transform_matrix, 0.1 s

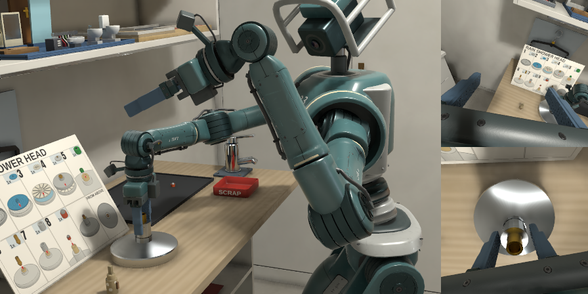R 513 82 75, 2 -1 -100, -13 -99 1, 50. L 402 436 446, 88 -17 -44, -17 -98 3, 110. Base. Camera 201 1369 606, 8 -96 -25, -100 -7 -4
right matrix: 0.991 -0.132 0.017 0.513 -0.132 -0.991 -0.010 0.082 0.018 0.007 -1.000 0.075; gripper: 0.050
left matrix: 0.438 -0.172 0.882 0.402 -0.051 -0.985 -0.167 0.436 0.898 0.028 -0.440 0.446; gripper: 0.110
base: 0.000 0.000 0.000

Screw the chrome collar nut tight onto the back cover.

right matrix: 0.934 0.357 0.015 0.513 0.357 -0.934 -0.008 0.082 0.011 0.013 -1.000 0.075
